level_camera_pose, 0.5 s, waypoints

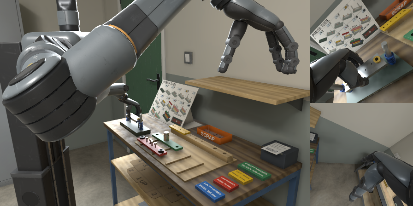R 198 62 484, 0 100 0, 100 0 -9, 96, tips 17 -13 122, 29 106 123, 6 107 125, -18 107 121. L -151 501 1490, 0 100 0, -86 0 -51, 42, tips 17 -17 124, 26 -76 125, 6 -76 124, -15 -76 121. Base. Camera 590, -1 27 96, 100 3 0
R549516371500600500600500491096t500500500i500500500m500500500r500500500 L462625623500600500414500449042t500500500i500500500m500500500r500500500 B500500500

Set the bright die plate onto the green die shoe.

L462625622500600500414500449027t503467491i498519496m500509498r500506499
